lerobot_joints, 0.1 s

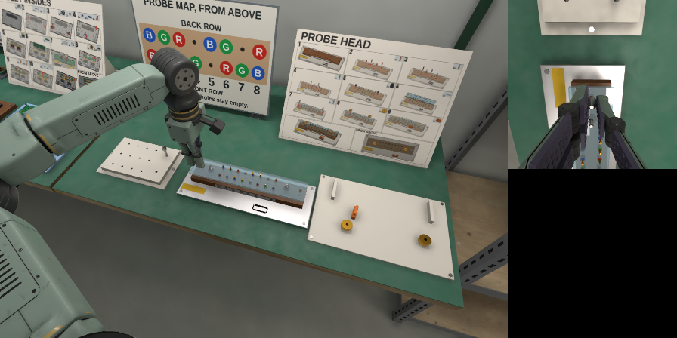R joints -72 101 85 102 78 92 58, 695 163 76, 0 0 -100, 100 0 0, 9. Torso joints 586. Base. Camera 280 -122 621, 60 20 -77, 30 -95 -1
{"j1.pos": -71.6, "j2.pos": 101.5, "j3.pos": 84.9, "j4.pos": 102.4, "j5.pos": 77.7, "j6.pos": 92.2, "j7.pos": 58.3, "grip.pos": 7, "t1.pos": 586.0, "forward.pos": 0.0, "left.pos": 0.0, "turn_left.pos": 0.0}

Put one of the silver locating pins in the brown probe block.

{"j1.pos": -71.5, "j2.pos": 101.1, "j3.pos": 85.5, "j4.pos": 102.8, "j5.pos": 78.3, "j6.pos": 91.8, "j7.pos": 58.1, "grip.pos": 0, "t1.pos": 586.0, "forward.pos": 0.0, "left.pos": 0.0, "turn_left.pos": 0.0}
